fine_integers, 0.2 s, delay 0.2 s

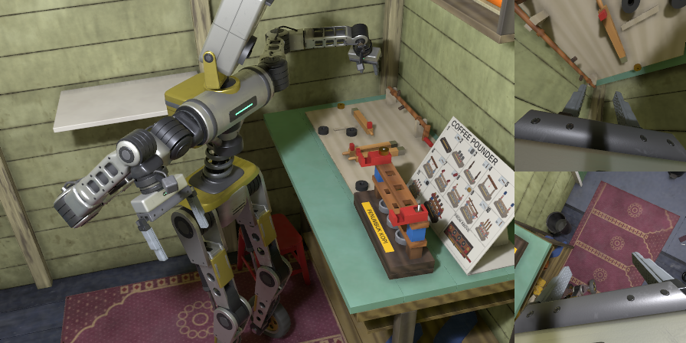R 336 -471 422, 42 0 -91, 0 -100 0, 110. L 96 753 255, -5 50 -86, -99 -13 -1, 49. Base. Camera 1028 -1013 1162, -54 62 -57, 78 62 -7
33566,-47060,42183,30641,-21,6767,11000,9579,75343,25452,-20582,17963,5434,4930,0,0,0

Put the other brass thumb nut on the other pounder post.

33615,-47035,42149,30634,-32,6725,11000,1492,80019,19081,-21747,15896,6831,4930,0,3,1
